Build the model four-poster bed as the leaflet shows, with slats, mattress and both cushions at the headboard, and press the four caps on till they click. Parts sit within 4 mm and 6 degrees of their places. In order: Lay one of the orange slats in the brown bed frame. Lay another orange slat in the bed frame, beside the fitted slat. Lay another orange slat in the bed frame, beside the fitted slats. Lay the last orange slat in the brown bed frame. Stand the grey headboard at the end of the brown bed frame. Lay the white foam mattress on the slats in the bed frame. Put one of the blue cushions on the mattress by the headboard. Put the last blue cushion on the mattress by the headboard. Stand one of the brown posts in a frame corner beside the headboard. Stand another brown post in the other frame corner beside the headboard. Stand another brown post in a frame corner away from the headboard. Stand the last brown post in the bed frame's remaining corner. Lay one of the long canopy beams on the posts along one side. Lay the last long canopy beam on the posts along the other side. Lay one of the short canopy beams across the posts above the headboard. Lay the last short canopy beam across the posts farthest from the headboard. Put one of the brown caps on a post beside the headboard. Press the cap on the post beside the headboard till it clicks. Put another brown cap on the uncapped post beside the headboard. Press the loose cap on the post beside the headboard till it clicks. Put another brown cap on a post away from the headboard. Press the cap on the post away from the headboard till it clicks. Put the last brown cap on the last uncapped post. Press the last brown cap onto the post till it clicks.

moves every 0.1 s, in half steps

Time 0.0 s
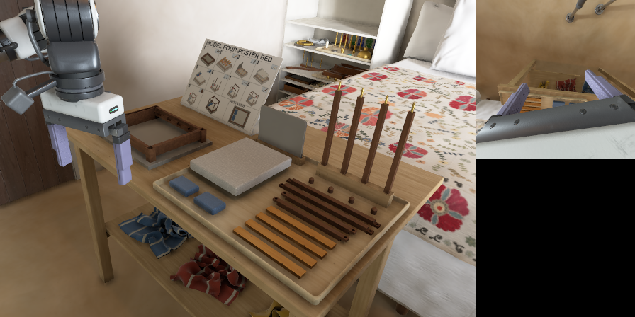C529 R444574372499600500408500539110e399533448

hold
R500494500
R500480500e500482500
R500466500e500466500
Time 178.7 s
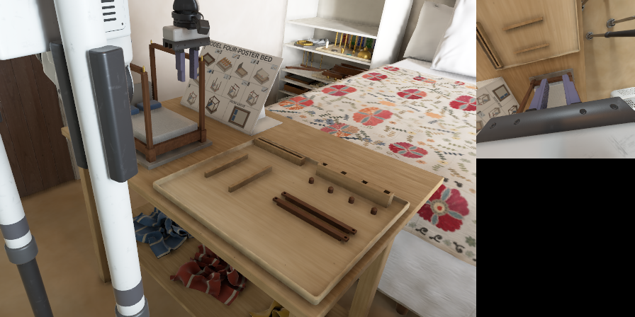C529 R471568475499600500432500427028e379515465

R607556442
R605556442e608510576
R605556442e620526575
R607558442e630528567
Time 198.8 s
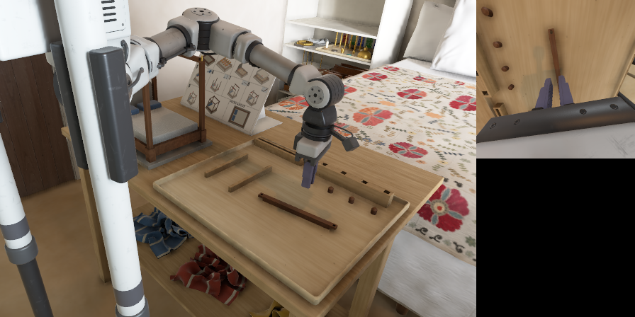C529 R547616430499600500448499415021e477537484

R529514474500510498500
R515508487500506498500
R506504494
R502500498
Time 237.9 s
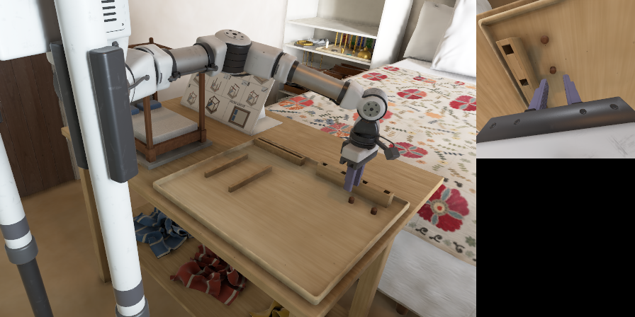C529 R580627449499600500431499428030e495547473

R516506495
hold
R502502500
hold
hold
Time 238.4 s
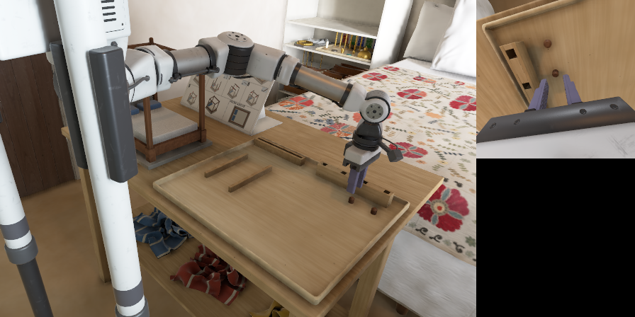C529 R581628449499600500431500428030e497548472

R500518500500502500500
R500534500
R500542500
R500536500
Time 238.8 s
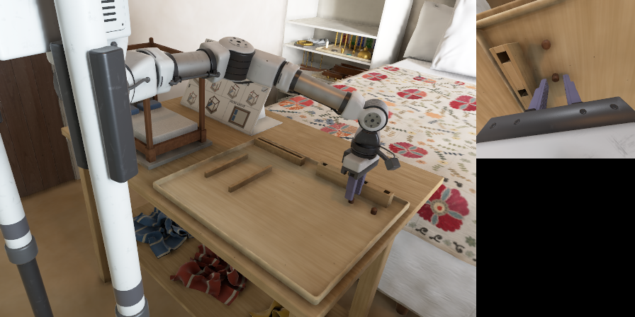C529 R581633449499600500430500428030e497550471

R500528500
R500520502
R500510502
R500504500
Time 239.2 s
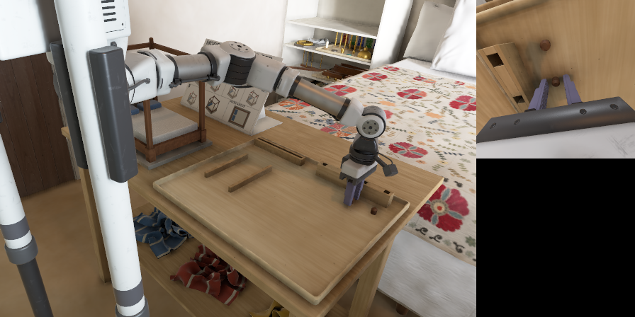C529 R581638449499600500430500428030e498553471

hold
R500500500500500500477
hold
hold
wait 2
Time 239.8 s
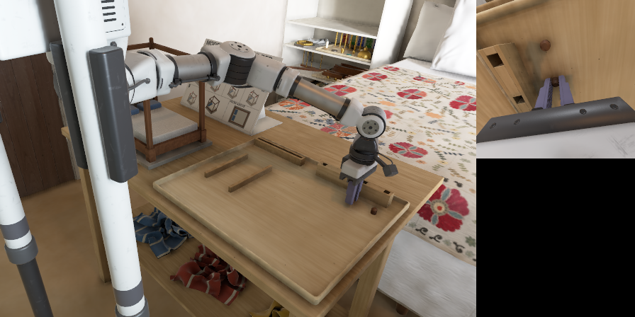C529 R581638449499600500430500428014e498553471

hold
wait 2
R496474502
R488448507
R463428526
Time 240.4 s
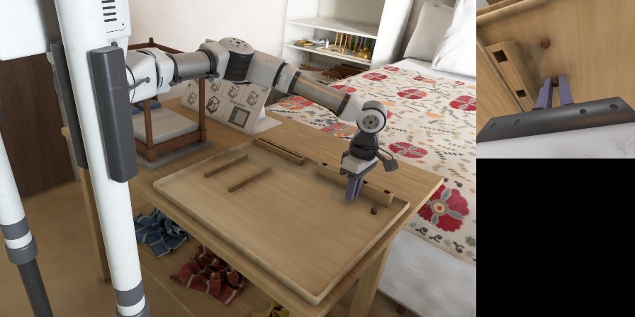C529 R580633449499600501430500428014e496550472

R438428543
R417428561
R410432567
R406434569
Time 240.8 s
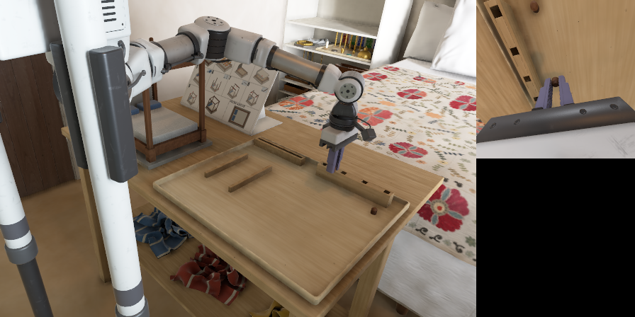C529 R565618460500600501430500428014e480540483

R406436567
R406434567
R406434567
R404434569
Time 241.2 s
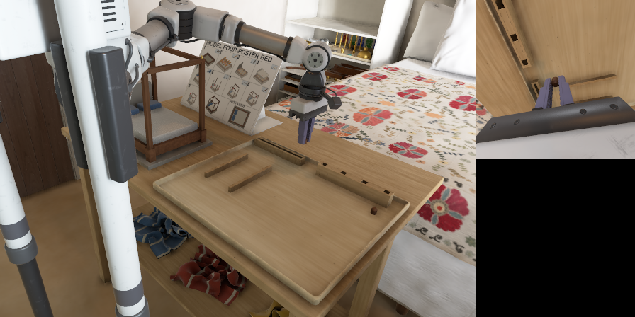C529 R548606472500600500430500428014e458530490

R406434569
R406436567
R406436567500498502500
R406434567
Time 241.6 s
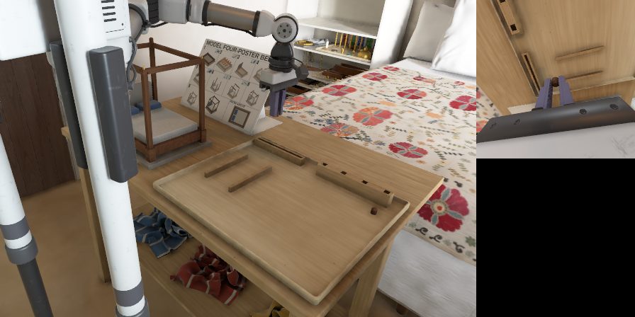C529 R526591488500600500431500428014e436523491

R408434567
R408434567
R408434567
R406434569
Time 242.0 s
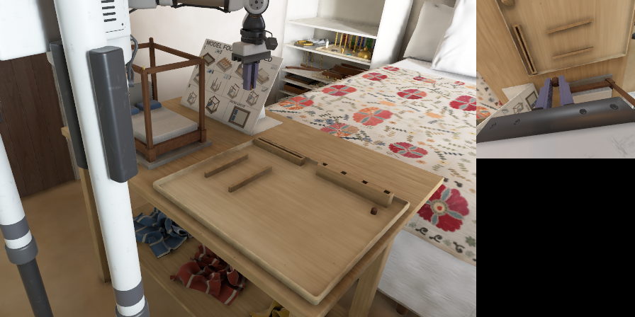C529 R507577502500600500431500428014e418518487

R406436567
R408436567
R410436567
R408444567
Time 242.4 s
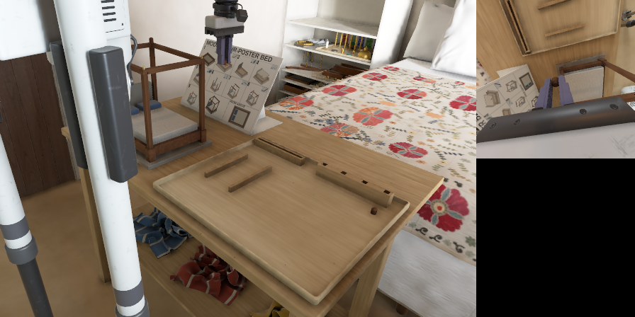C529 R488563516500600500431500428014e405515481

R411456563
R433478548
R458498530
R481510515
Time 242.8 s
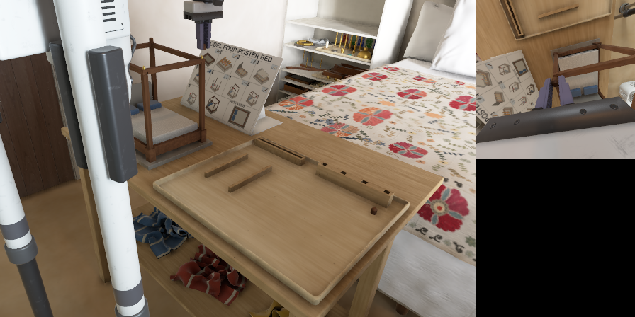C529 R473558526500600500431500428014e398515478

R494512506
hold
hold
hold
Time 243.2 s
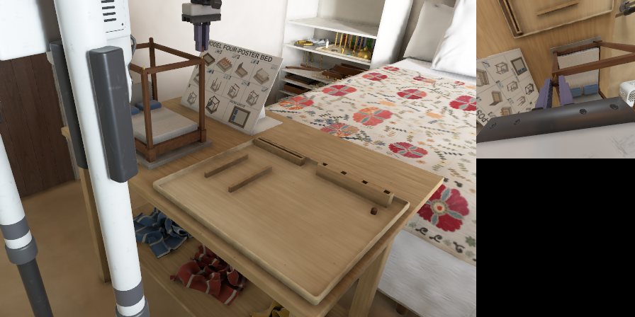C529 R473560527500600500431500428014e398515478

R500510500
R500520500
R500524500
R500520500
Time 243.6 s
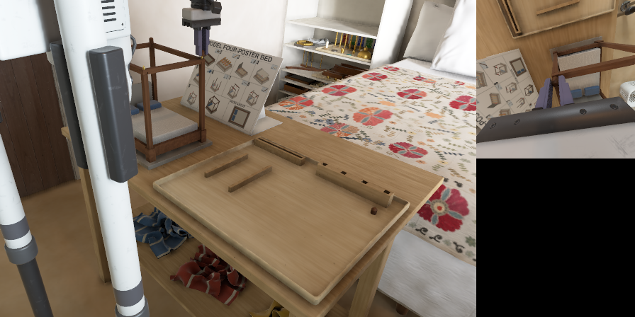C529 R473563527500600500431500428014e397517479

R500512500
hold
hold
R500500500500500500510
R500500500500500500508
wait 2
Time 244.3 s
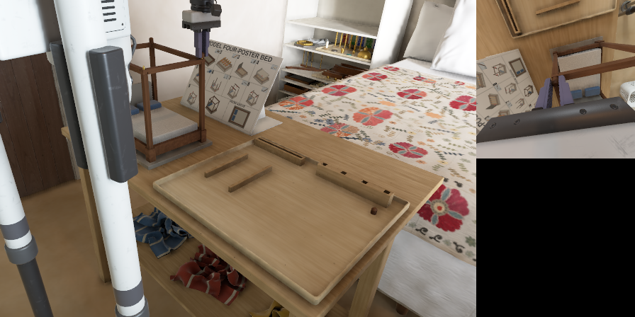C529 R473564527500600500431500428014e397517479

hold
hold
R500498500
R500488500
R500478500
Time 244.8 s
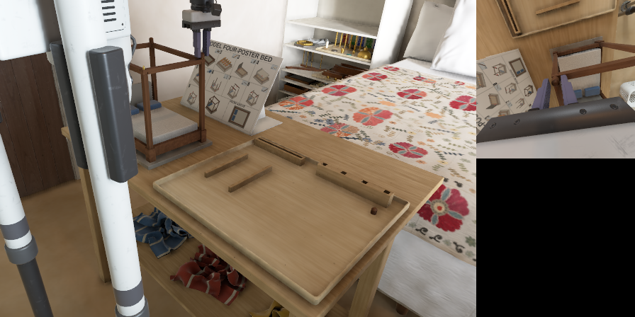C529 R473564527500600500431500428022e397517479

R500476500
R500478500
hold
hold
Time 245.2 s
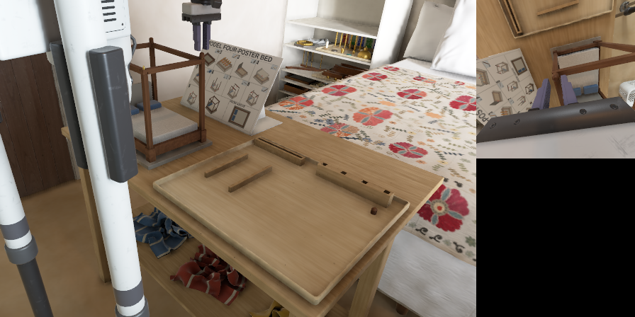C529 R473559527500600500431500428022e398515478

R500500500
R500500500500500500478
hold
hold
hold
